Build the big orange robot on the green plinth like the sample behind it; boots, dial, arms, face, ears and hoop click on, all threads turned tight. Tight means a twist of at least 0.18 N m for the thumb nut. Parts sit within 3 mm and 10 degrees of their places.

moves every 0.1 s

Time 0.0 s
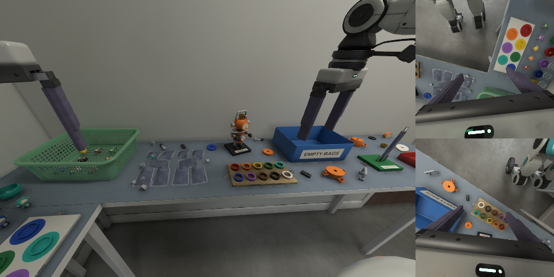C531 R582551344500600500411500454128e612494276 L421541302500600500411500454128e407486229 E473531

hold
R500498500 L500498500
R500492500e500492500 L500492500e500492500
R500484500e500483500 L500484500e500483500
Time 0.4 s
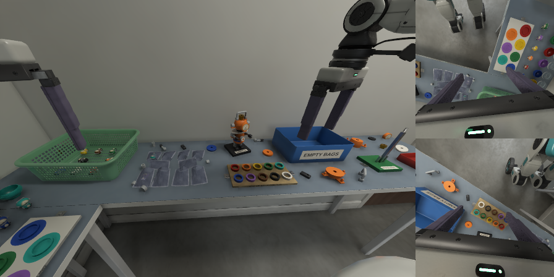C531 R582551344500600500411500454128e612495276 L421540302500600500411500454128e407488229 E473531

R500477500e500478500 L500477500e500478500
R500473500e499477500 L500473500e501478501
R500475500e499478500 L500475500e501478500
R500479500e500479500 L500479500e501479500
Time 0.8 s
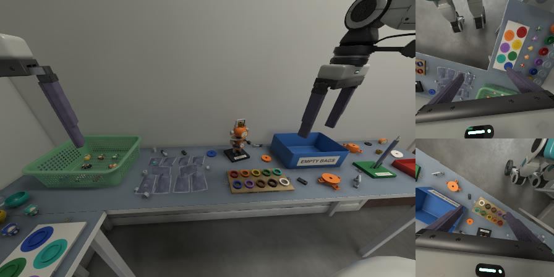C531 R582549344500600500411500454128e612495276 L421539302500600500411500454128e407487229 E473531

R500481500e500480500 L500480500e500480500
R500480500e500480500 L500480500e500480500
R500481500e500480500 L500481500e500480500
R500481500e500480500 L500481500e500480500
